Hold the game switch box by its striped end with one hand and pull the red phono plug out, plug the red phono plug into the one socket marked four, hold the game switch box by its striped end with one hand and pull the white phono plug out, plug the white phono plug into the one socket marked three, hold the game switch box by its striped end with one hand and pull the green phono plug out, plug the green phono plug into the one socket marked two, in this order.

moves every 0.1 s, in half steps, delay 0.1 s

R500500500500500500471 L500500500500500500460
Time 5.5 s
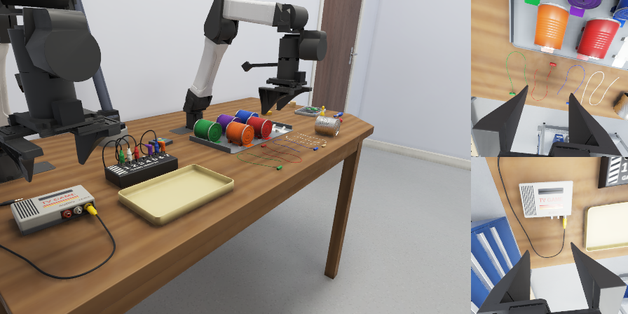C521 R434550356501600500565500576075 L529549470500600499564500577075

R500498506501500498500 L492500491500506500460
R503496515504500495500 L480500478497514500460
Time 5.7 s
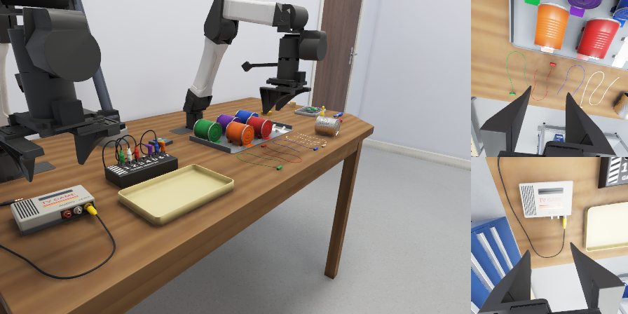C521 R434550356501600500565499576062 L529549469500600499564501577053

R505492528506502492500 L461498462496528499500
R508490540511502491500 L443498447493540499500
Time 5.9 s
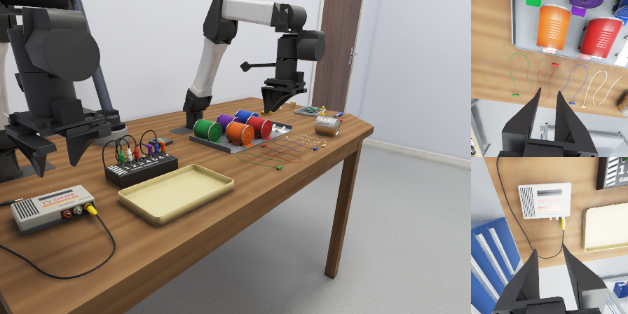C521 R434549358502600502565497576046 L527549467500600499568501573024

R509490552514502486500 L426496433491550498500
R509490557516502484500 L412496424488558498500
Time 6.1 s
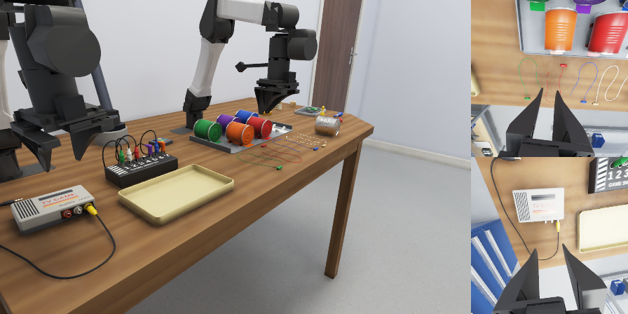C521 R434548362505600505565493576046 L521549462500600497578502563024

R508492562517502483500 L401494422488562498500
R510498563517502483500 L392494423488566498500
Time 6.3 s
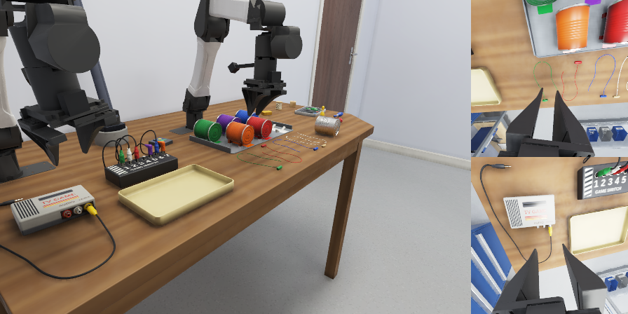C521 R435548367510599510565486575046 L513549455500600493588504547024

R509504565517502483500 L392492430488564498500
R509508565518502484500 L391490434488564498500
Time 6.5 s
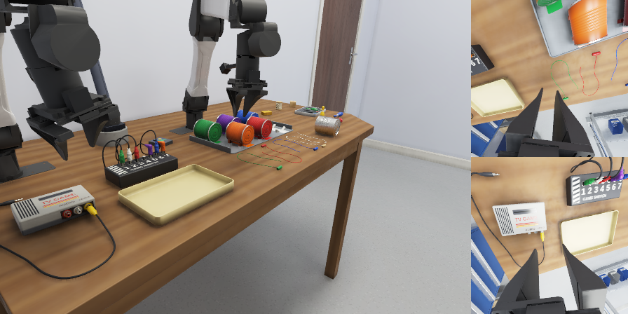C521 R436548373515598516564478574046 L503548448498599490596504527024

R507514566520500483500 L390492439488564498500
R506520565520500483500 L389494443487566500500
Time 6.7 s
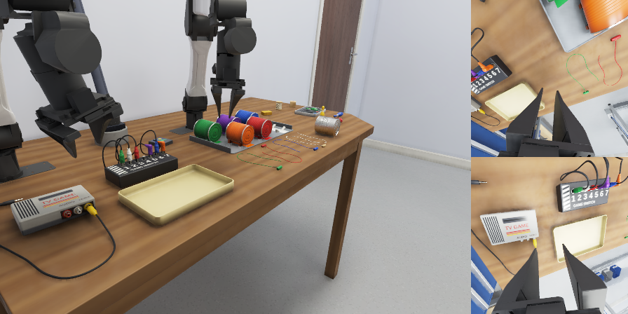C521 R437548379520596521563471572046 L493548442497599487600504507024

R504526564518502484500 L386496449489566501500
R501532561517502486500 L381496449489566501500
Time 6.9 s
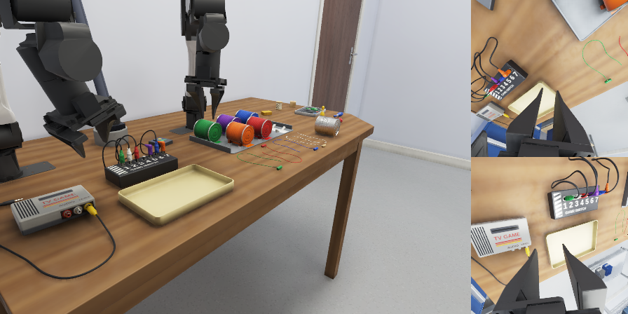C521 R437551385525593527561463570046 L482547437494598484599504486024

R498534556516500487500 L384496452490560499500
R496532551515500489500 L388496456490556499500
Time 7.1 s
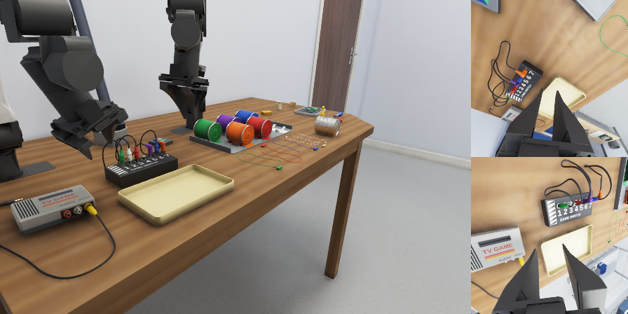C521 R437554390529590532560457567046 L471547432490598482594503466024

R495528543513500490500 L403496466492548501500
R498524537511500491500 L417498475492542501500
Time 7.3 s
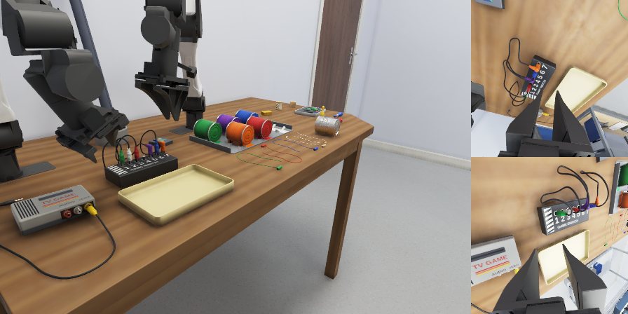C521 R436557395532588536558452566046 L461546428487597481587502450024

R497518529508500494500 L435498482494532500500
R499512520 L453500487496522502500
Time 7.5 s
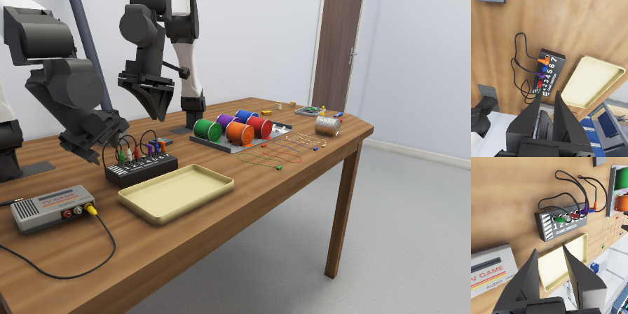C521 R436559398534586539557448564046 L454546426485597481580501439024

R498506512 L472500492497514500500
R499502507503500497500
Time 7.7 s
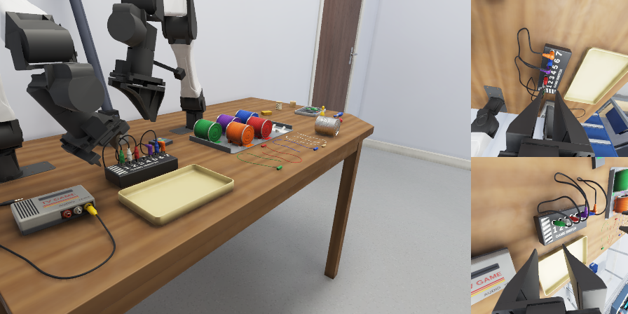C521 R436560399535585539557448564046 L450546425483597481576500435024

hold
hold
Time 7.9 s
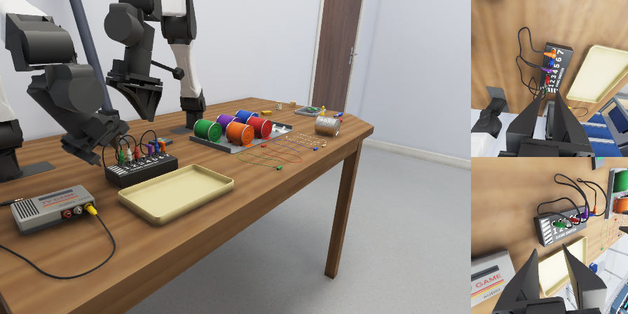C521 R435560400535585540556447563046 L449546425483597481575500433024

hold
R501524511500504500500 L494512492500500503500
R499548523497508500500 L489524488499498504500
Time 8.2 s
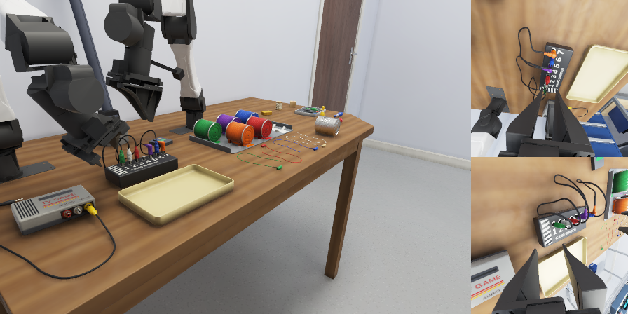C521 R435561400535585540556447563046 L449546425483597481575500433024

R502558528 L487530487
R508552525499506502500 L489528491500498503500
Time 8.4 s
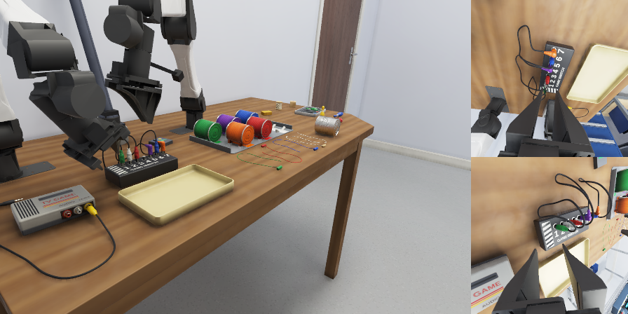C521 R435565402536585539558447562046 L448547424482596481575501434024

R510538519 L490522494
R510526513 L493516496
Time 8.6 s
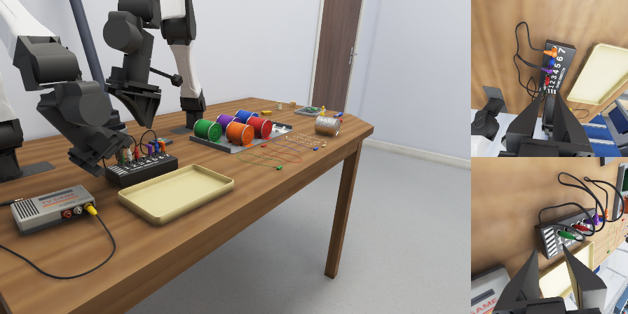C521 R436569404536585538559447561046 L447550423482596480575501434024

R506514508
R503508503 L497506497
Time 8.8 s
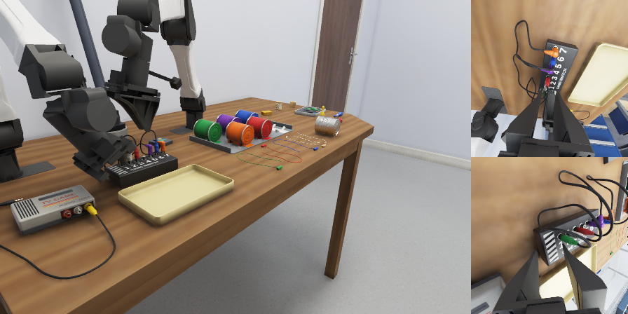C521 R437572406536585538559447561046 L447551423481596480575501434024

hold
hold
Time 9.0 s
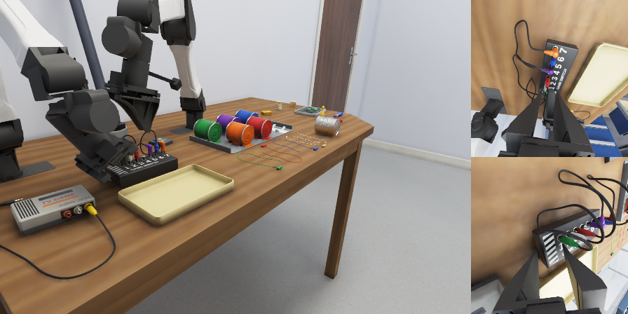C521 R437572406536585538559447561046 L447552423481596480575501434024

hold
R502506501 L493522496500500503500
R503510503 L488544493500502503500
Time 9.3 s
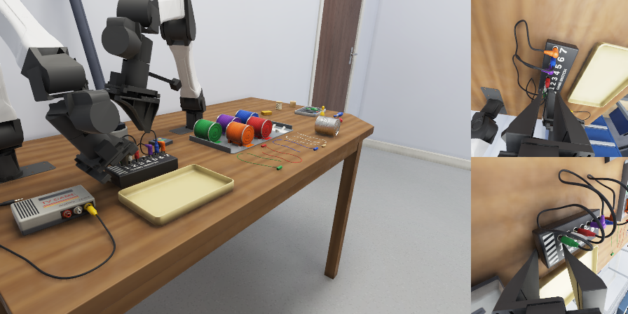C521 R437573406536585538559447561046 L447552423481596481575501434024

R503512500496500502500 L488554490
R498512493495500503500 L489552488
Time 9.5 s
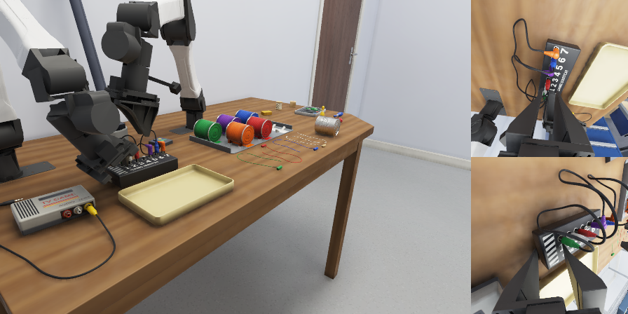C521 R437573407536585538559447561046 L446555423481596481575502434024

R492518485489500507500 L487548484
R487524476481500510500 L485540480500500500500
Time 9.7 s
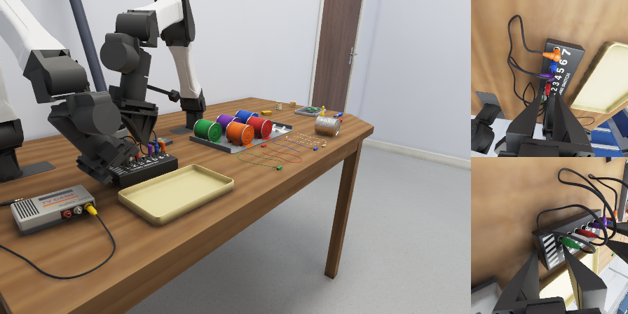C521 R438574407536585538560448561046 L445560421480596481575502433024

R477532465474500515500 L487528484
R469542456468498520500 L491516489
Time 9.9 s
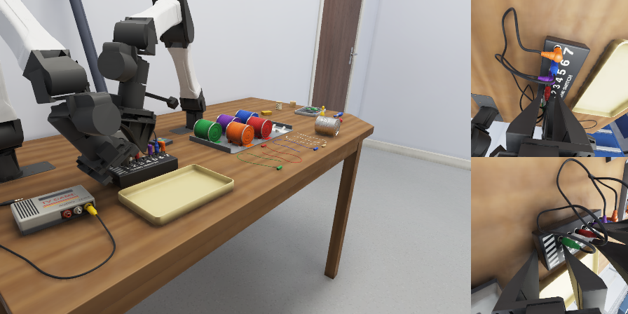C521 R437574407536586537560448561046 L444564420480596481574502433024

R464546449464498522500
R461548447461498522500
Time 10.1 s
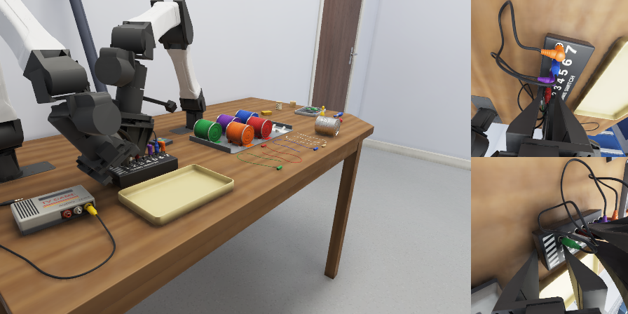C521 R437574406535586537560449562047 L443566419480596481574502433024

R460548445459498523500
hold
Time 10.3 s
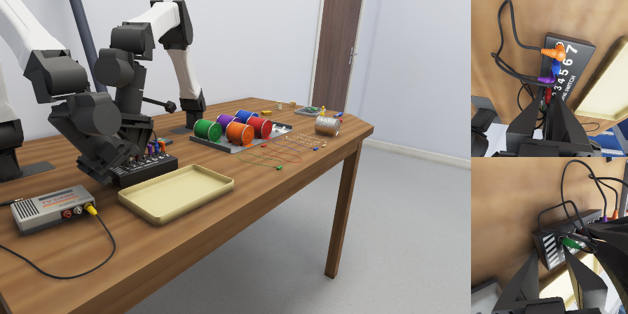C521 R437574406535586537560449562047 L443566419480596481574502433024

hold
R459550440457498524494 L498502496497498500476
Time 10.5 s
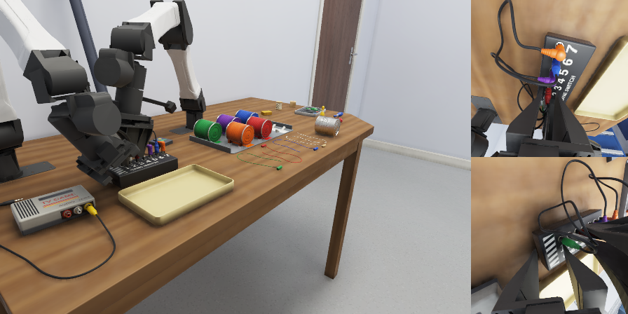C521 R437574406535586537560449562047 L443566419480596481574502433024

R457552436454498524500
R457554433453496525500 L501502496
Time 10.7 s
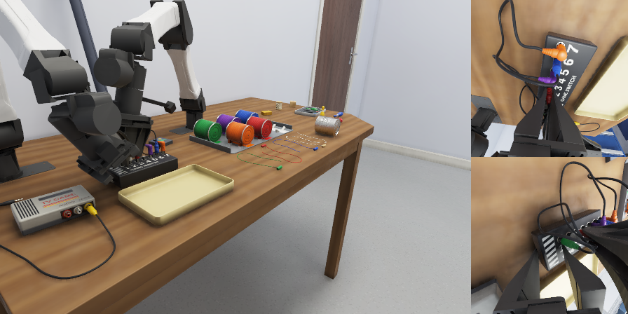C521 R437575406535586537560449561044 L443566419480596481575502433010

R459552434453496525500 L501502496498500499500
hold
R457552433453496525506
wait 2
R457554433450498526500 L498490496494500500500
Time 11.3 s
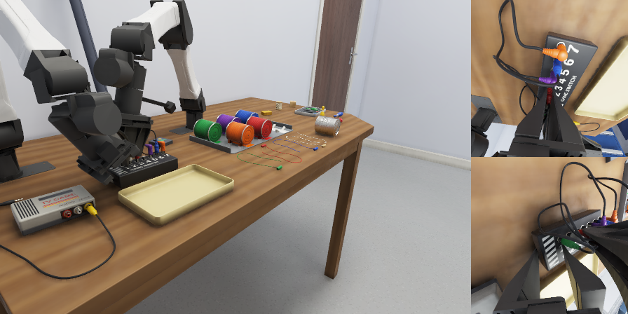C521 R437575406534586537560449562044 L443566419480596481575502433010

R457556430 L495478496493498502500
R460556427448498524500 L495468496493498502500
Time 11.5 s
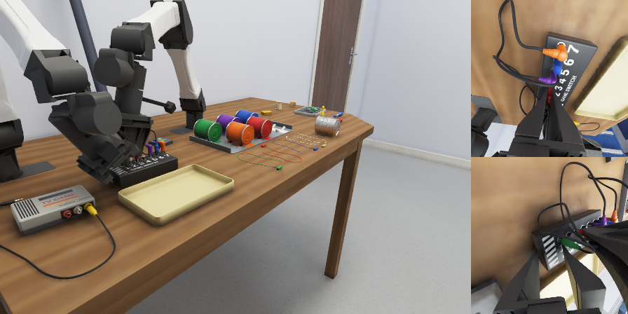C521 R437575407534587537561450562044 L442566419480596480575502433010

L497460497493498502500
L497458497
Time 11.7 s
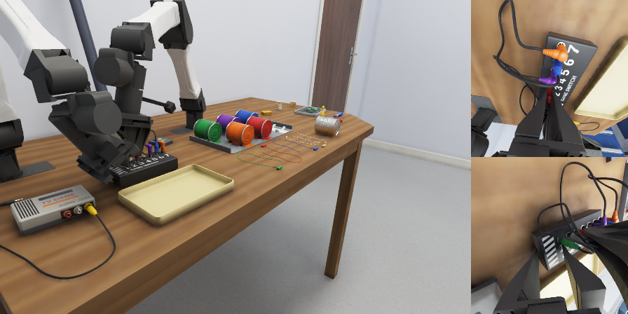C521 R437575407534587537561450562044 L442565419480596480575502433010

L499462502
L505472512
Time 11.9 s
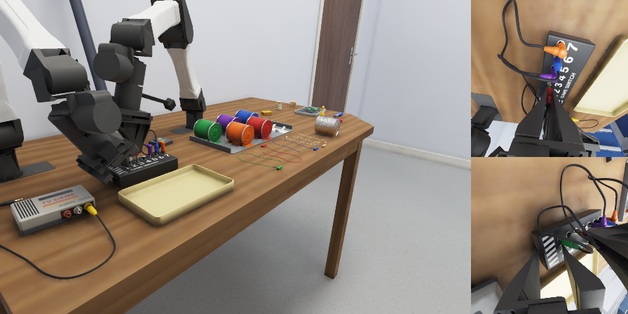C521 R436575406534587537561450562043 L442562419480596478575501434010

L514490527500500500500
L513504524500502500500
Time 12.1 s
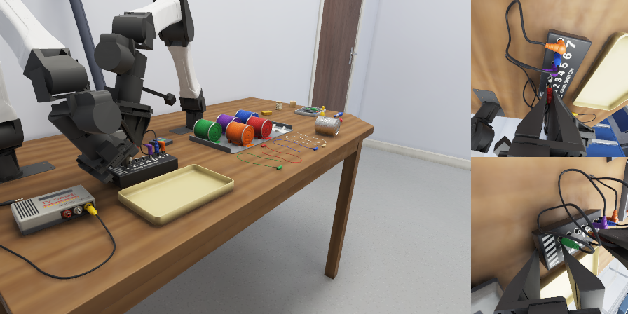C521 R436575406534587537561450562043 L443559420480595477575500434010

L511508509
L506508500
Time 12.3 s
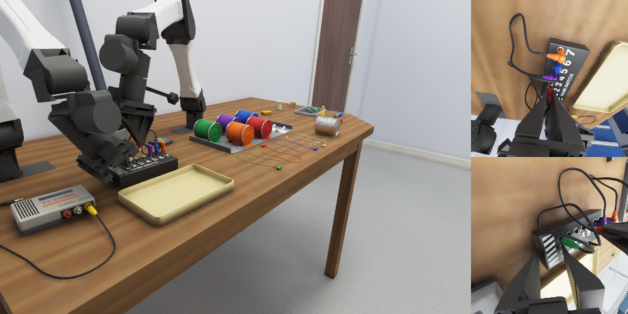C521 R436575406534587537561450562043 L445560422480595478575500433010

hold
L500500500499500502500
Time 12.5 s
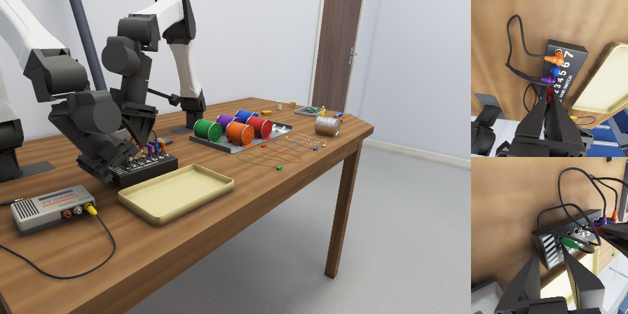C521 R436575406534587537561450562042 L445561422480595477575500433010

hold
hold
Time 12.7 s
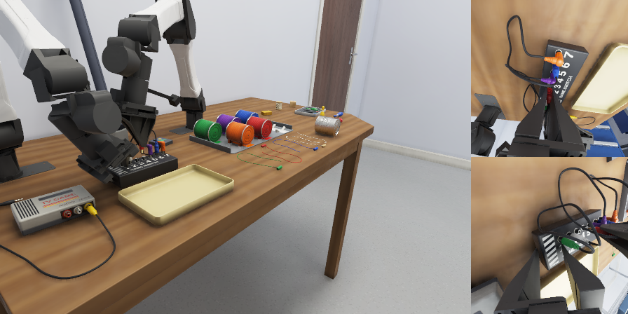C521 R436575406534587537561450562042 L445561422480595477575500434010

L503504500
L507508501502498501500
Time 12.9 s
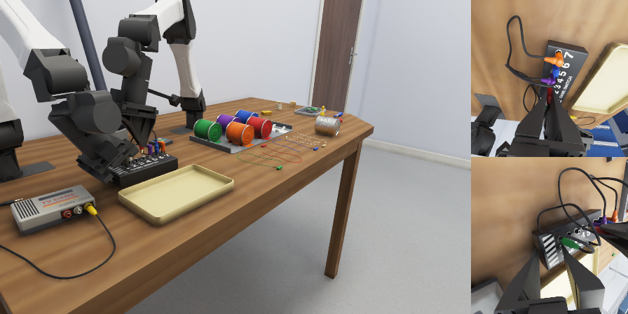C521 R436575406534587537561450562042 L445561422480595477575500434010

L504512501504498501500
L500514500
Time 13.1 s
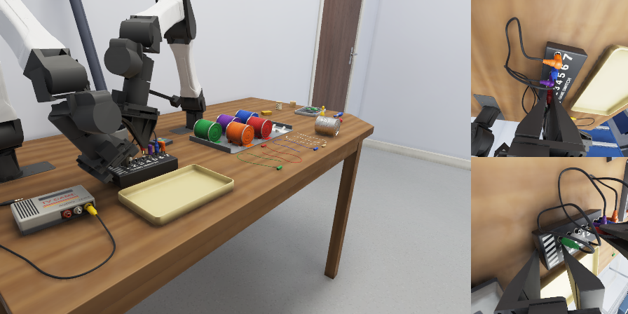C521 R436575406534587537561450562043 L446562423480595477575500434010

L498512499503500500500
hold
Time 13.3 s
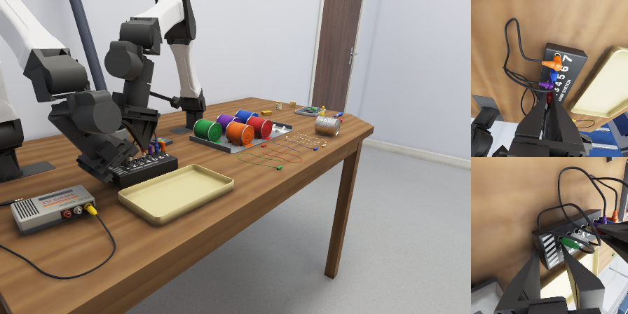C521 R436575406534587537561450562043 L446563423480596479575501434010

hold
hold
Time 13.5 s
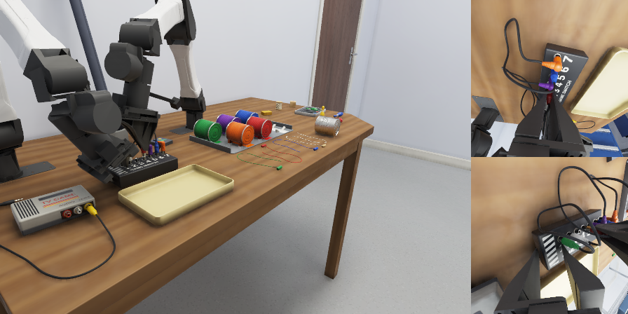C521 R436575406534587537561450562043 L446564423480596479575501434010

hold
L502512504503500500500
L502524507506500500500
L503530513507500498500
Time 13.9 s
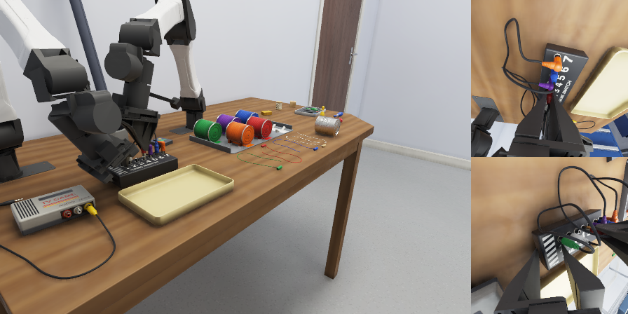C521 R436575406534587537561450562043 L446564423480596479575501434010

L504532517510500498500
L508534522514500496500
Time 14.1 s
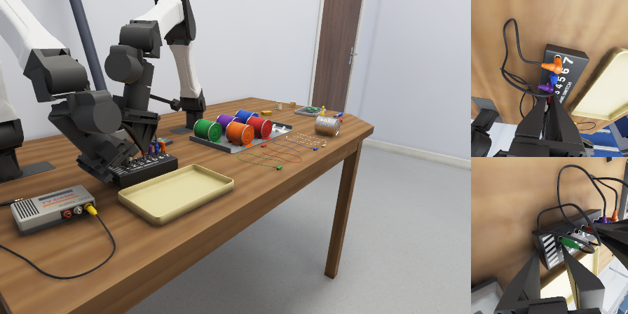C521 R436575406534587537561450562043 L446565423480596479575501434010

L507536526517500496500
L508534530517500496500
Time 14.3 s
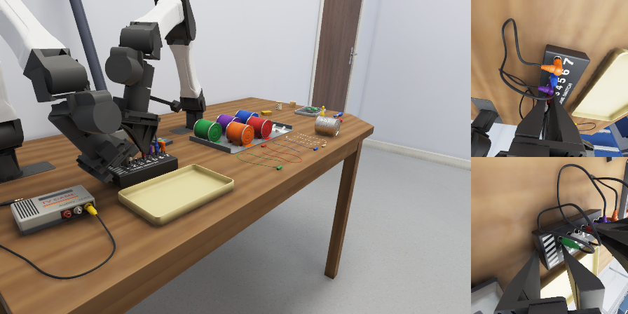C521 R436575406534587537561450562043 L446566423480596480575501434010

L510536532519500495500
L508528525515500497500
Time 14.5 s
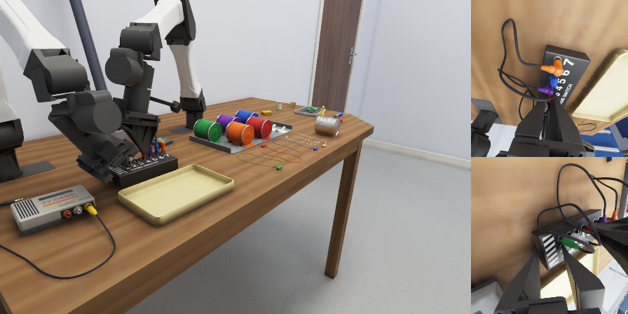C521 R436575406534587537561450562043 L446567423480596481575502434010

L506518515510500498500
L502504504503500500500
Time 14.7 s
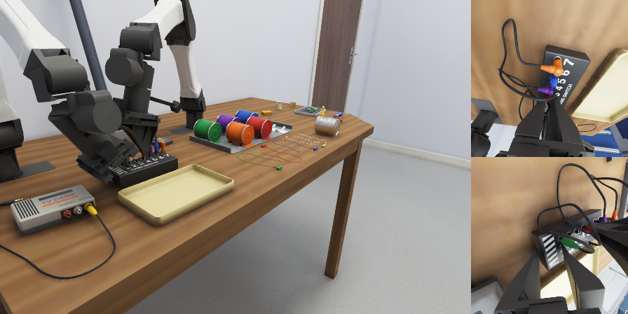C521 R436575406534587537561450562043 L446567423480596480575502434010

L501494496497500500500
L500492494497500500500
L501492493497500500500
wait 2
R461554428449496523510 L500498497497500500514
R464552431452496523503 L500496500
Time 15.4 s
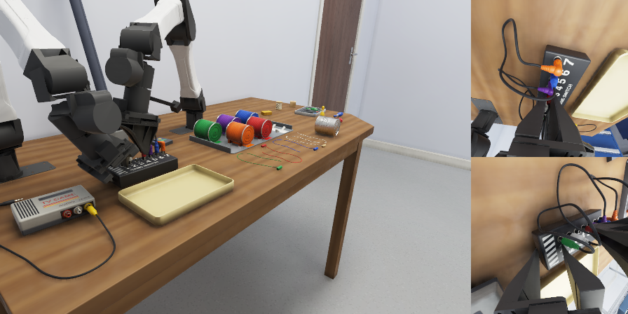C521 R436575406534587537561450562043 L446566422480596480575502434010

R474538447463498516500 L500478503500500500500
R483524467475498511500 L502456504502500501500
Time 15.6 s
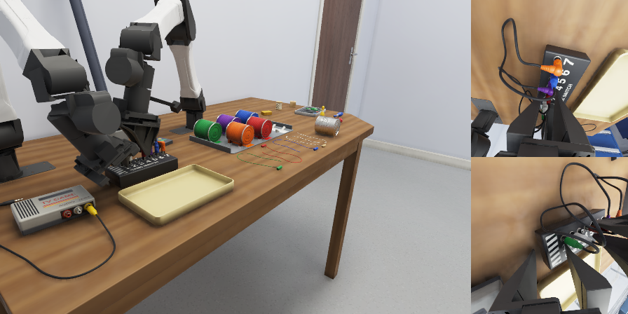C521 R436576406533588535561452563053 L446566423480596479575502434024

R485516480485500508500 L503434503
R491506492496500505500 L502426501
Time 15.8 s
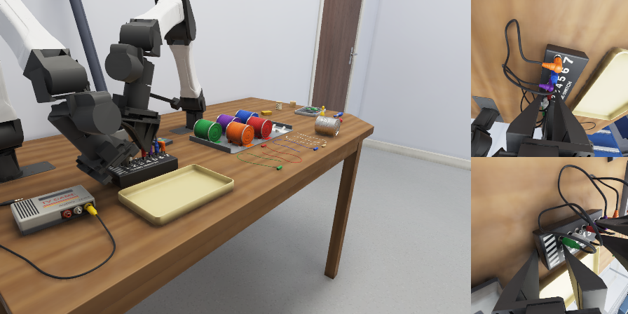C521 R437574406535586537560450562046 L446562423480596480575502434024

R491500492504500498500 L495444496
R489494491509500492500 L488470490
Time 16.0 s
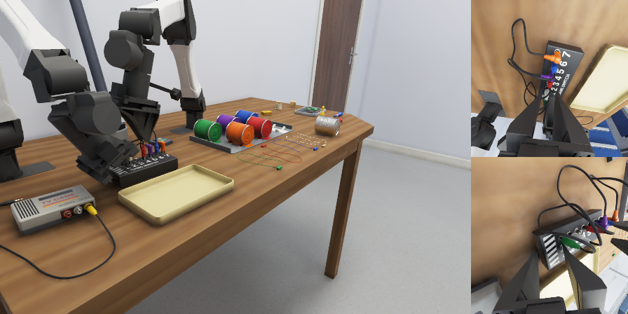C521 R437574406535586537560449561046 L447556423479596480575502434024

R491488489512500489500 L485492487503500500500
R496484492513500485500 L483498486
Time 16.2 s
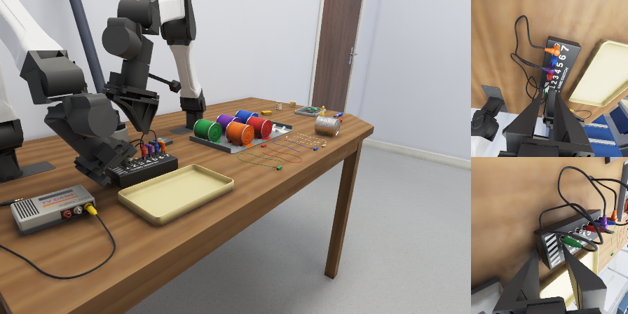C521 R436573406537584540559445560046 L446552422479596479575502434024

R501492498509500489500 L488500493
R505502504 L495500496501500498500
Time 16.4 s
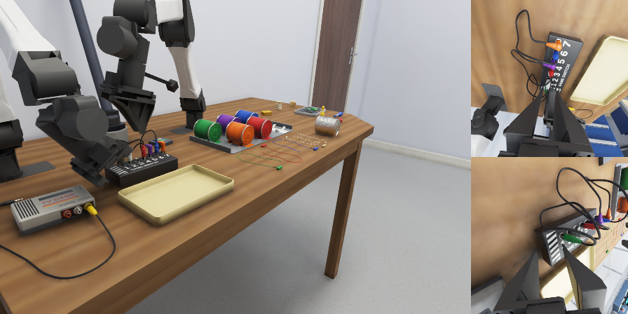C521 R436572405540581542557442558046 L444552421479596480575502434024

R505504504
R503502503503500500500
